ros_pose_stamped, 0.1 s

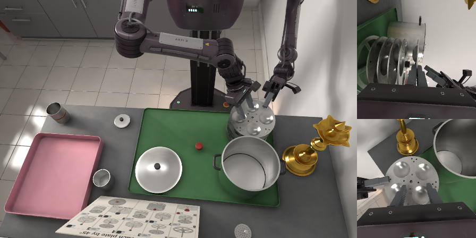R 416 189 203, 28 41 -87, 83 -56 0, 50. L 355 277 149, 90 -44 0, 0 0 100, 2. Base. Camera 896 27 996, -47 -11 -88, -10 99 -7
right_pose: {position: {x: 0.4161, y: 0.1886, z: 0.2027}, orientation: {x: -0.852, y: -0.456, z: -0.228, w: 0.120}}
right_gripper: {position: 0.0498}
left_pose: {position: {x: 0.3546, y: 0.2765, z: 0.1495}, orientation: {x: 0.602, y: 0.372, z: 0.373, w: 0.600}}
left_gripper: {position: 0.0022}
base: {forward: 0.0000, left: 0.0000, turn_left: 0.000}

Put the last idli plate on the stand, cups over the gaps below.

right_pose: {position: {x: 0.4304, y: 0.1454, z: 0.1849}, orientation: {x: -0.869, y: -0.422, z: -0.232, w: 0.111}}
right_gripper: {position: 0.0538}
left_pose: {position: {x: 0.3546, y: 0.2754, z: 0.1436}, orientation: {x: 0.602, y: 0.371, z: 0.374, w: 0.600}}
left_gripper: {position: 0.0000}
base: {forward: 0.0001, left: 0.0001, turn_left: 0.000}
